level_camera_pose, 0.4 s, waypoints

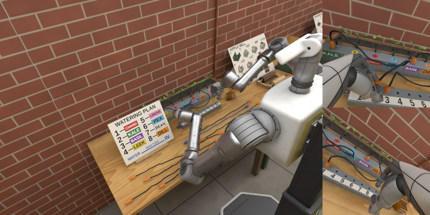R 284 851 1185, 2 100 2, -43 -1 90, 11, tips 16 31 122, 18 71 124, 7 47 79, -11 43 71. L 73 927 1120, 50 70 50, 77 -10 -63, 1, tips 18 -38 122, 20 -62 124, 7 -49 67, -11 -47 60. Base. Camera 1003, -7 60 80, 99 12 0
R571713546502600502457499590011t500500500i500500500m500500500r500500500 L518732530550570550577490437001t500500500i500500500m500500500r500500500 B500500500

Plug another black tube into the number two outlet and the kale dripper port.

R574719548507600505456499590012i501499500r500500499 L518733530551565557577495437000t502487494i501511494m500501500r500500499
